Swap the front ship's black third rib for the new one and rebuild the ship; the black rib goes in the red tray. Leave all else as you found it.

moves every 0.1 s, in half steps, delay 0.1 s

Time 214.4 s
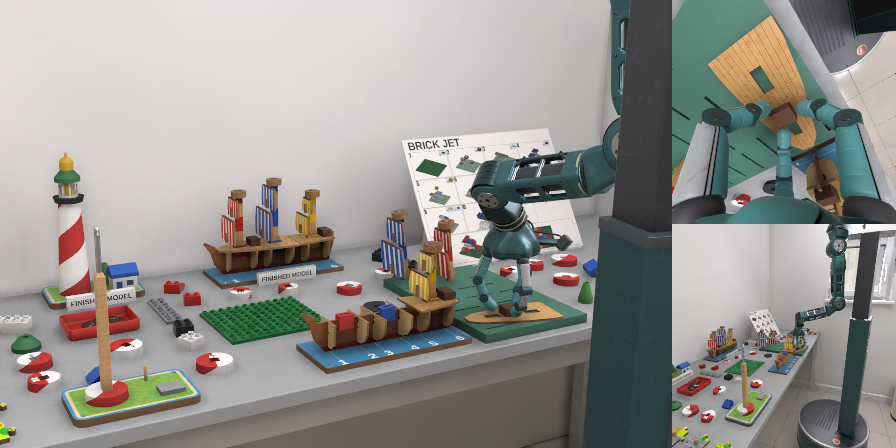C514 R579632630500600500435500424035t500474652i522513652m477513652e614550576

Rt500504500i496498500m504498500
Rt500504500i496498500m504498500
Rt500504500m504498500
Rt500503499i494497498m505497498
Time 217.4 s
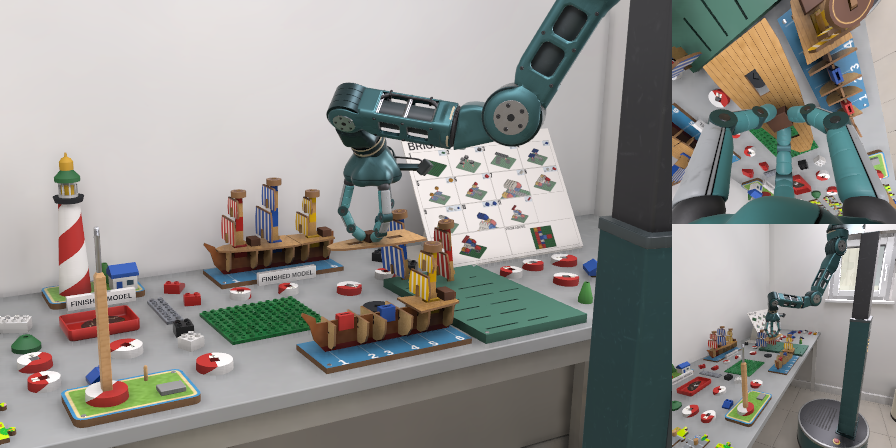C514 R513600626501600503445503416017t500481651i511507650m484509651e565539593

R458532412498498504500t499522487m525480480
R493540408500498504500t499522488i483489489m524480481
R521544411502498504500t499522488i483490489m524480481
R540548428t499520489i489493493m522480483
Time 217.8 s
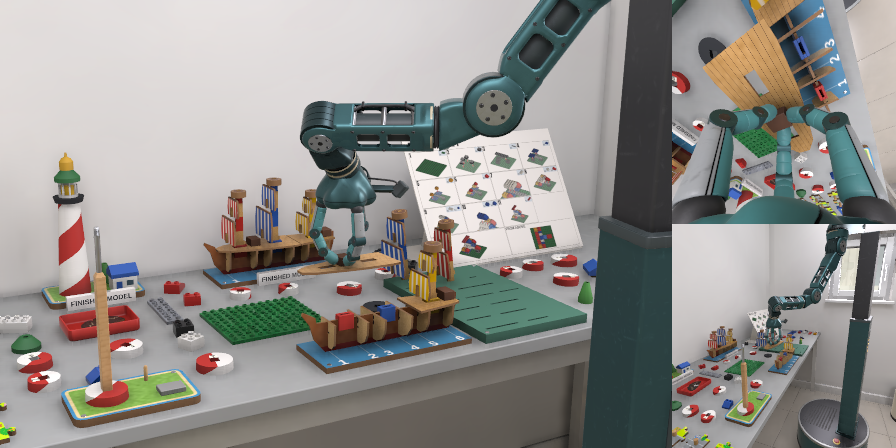C514 R506606610499600503446502416015t500481651i509505649m484509651e562538587

R541546450500498502500t499515493i496497498m516483488
R525542475500498502500t499515492i496497498m516483488
R510536493t499515492i496497498m516483488
R500522500t499516492i496497498m516482488
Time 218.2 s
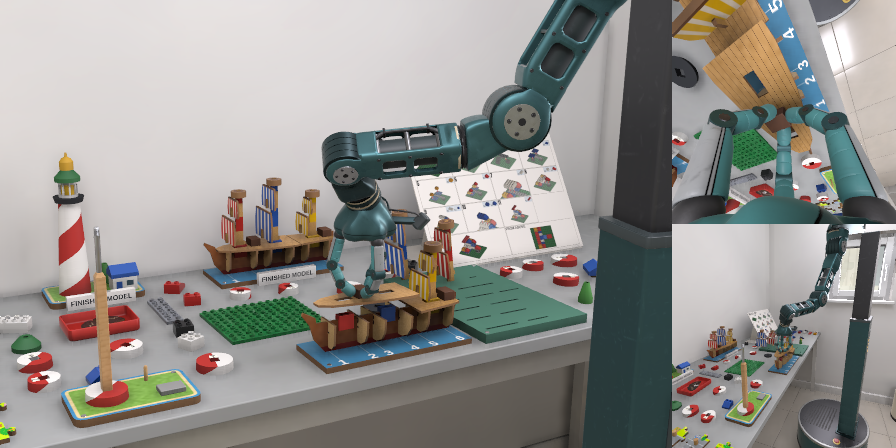C514 R513617599498600504447502415016t500481651i510506650m484509651e568541582

Rt499516492i496497498m516482488
Rt499516492i497497498m516482488
Rt499516492i497498498m516482488
Rt499516492m516482488
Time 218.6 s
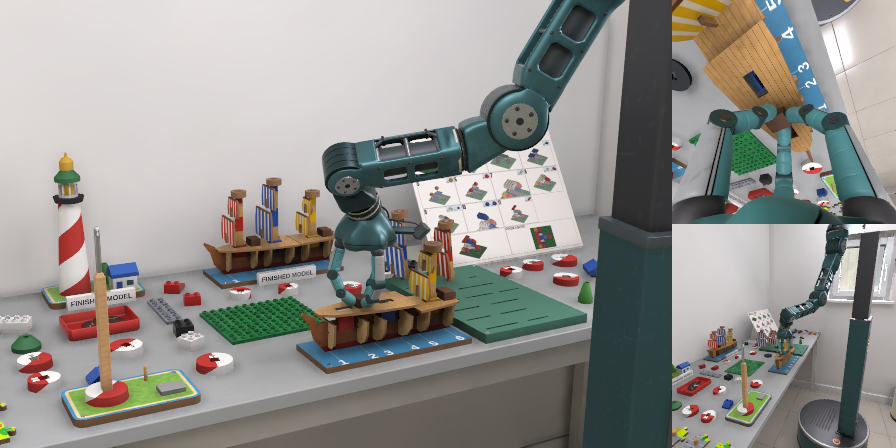C514 R513619599498600503447502415016t500481651i510506650m484509651e568541582

Rt499516492i498498499m516482488
Rt499516492i498498499m516481488
R500500500t499516492i498498499m516481487
Rt499517492i498498499m516481487
Rt499517491i498498499m516481487
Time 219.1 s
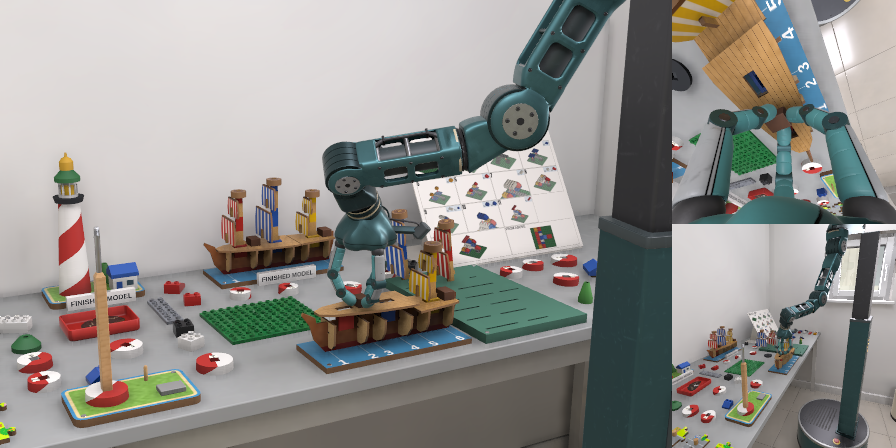C514 R513618599498600503447502415016t500481651i510506650m484509651e568541582

Rt499516491i498498499m516481487
Rt499516491i498498499m516481487
Rt499516492i498498499m516481487
Rt499517491i498498498m517481486
Rt499518491i497497498m518480486
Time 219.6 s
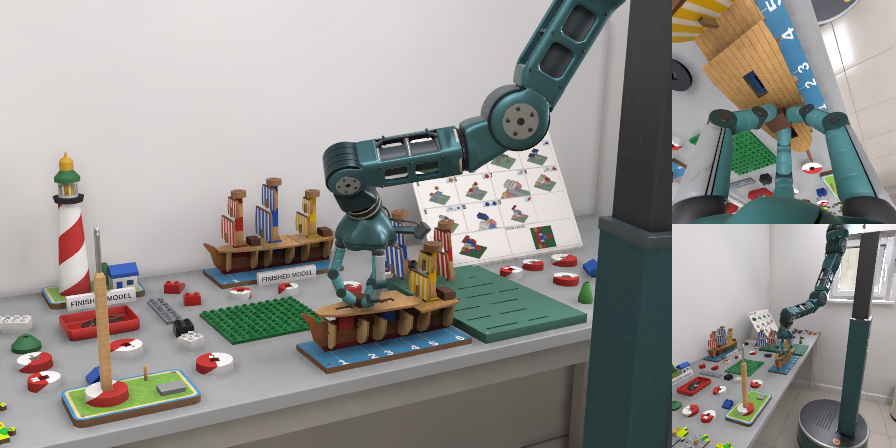C514 R513618599498600503447502415016t500481651i510506650m484509651e568541582

Rt499518491i497497499m518480486
R502504498t499519490i497497498m519479484
R502506496t499519490i497497498m519479484
R500506496t499518490i498497498m518480485
